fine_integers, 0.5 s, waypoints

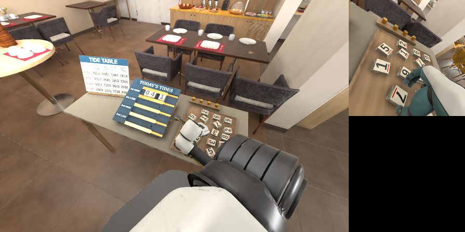R 242 -390 51, 0 0 -100, 10 -99 0, 50, tips 15 14 124, 24 79 125, 7 79 125, -10 40 66, -22 39 60. Base. Head -40 50. Camera 62 -54 674, 47 -41 -78, -64 -77 2
24162,-38984,5095,31370,1577,-64,5023,1522,1415,12448,2366,7945,12545,665,7930,12521,-969,4002,6555,-2159,3900,5963,0,0,0,-6976,8719

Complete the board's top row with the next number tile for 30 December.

24320,-38944,2130,31360,1574,-61,5003,1535,1380,12452,2374,7973,12549,668,7935,12517,-971,3985,6511,-2152,3913,5989,3,6,0,-6951,8702
